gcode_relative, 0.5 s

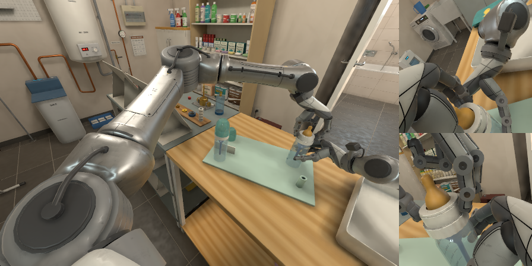R 724 62 79, -13 80 -58, 99 17 2, 47, tips 13 19 134, 25 82 135, 7 83 135, -11 79 131. L 723 62 165, 0 0 -100, -49 87 0, 46, tips 13 -17 134, 26 -79 136, 7 -81 136, -11 -47 61. Base. Camera 123 58 500, 61 54 -58, 66 -75 0

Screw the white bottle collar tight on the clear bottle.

T1 G91 G1 X0.0 Y0.0 Z0.0 A0.0 B0.0 C0.0 S32.6
T2 G91 G1 X1.0 Y1.7 Z-0.3 A0.6 B0.1 C43.1 S60.0
T2 M100 (thumb) -1.4 6.5 0.1
T2 M100 (index) -0.9 -11.0 0.1
T2 M100 (middle) 0.0 -7.3 0.1
T2 M100 (ring) 0.0 0.2 5.5
